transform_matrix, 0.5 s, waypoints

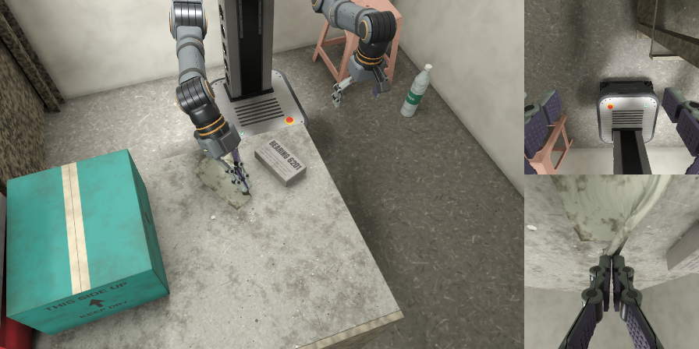R 755 -275 832, 54 26 -80, -43 90 0, 1. L 597 96 828, 0 0 -100, 0 -100 0, 106. Camera 1212 -388 1590, -52 18 -84, 32 95 1
right matrix: -0.728 -0.428 0.536 0.755 -0.342 0.904 0.257 -0.275 -0.595 0.004 -0.804 0.832; gripper: 0.001
left matrix: 1.000 0.000 -0.002 0.597 0.000 -1.000 0.002 0.096 -0.002 -0.002 -1.000 0.828; gripper: 0.106

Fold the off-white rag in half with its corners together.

right matrix: -0.707 -0.420 0.569 0.768 -0.327 0.908 0.263 -0.300 -0.627 0.000 -0.779 0.826; gripper: 0.000
left matrix: 1.000 0.000 -0.001 0.597 0.000 -1.000 0.001 0.096 -0.001 -0.001 -1.000 0.829
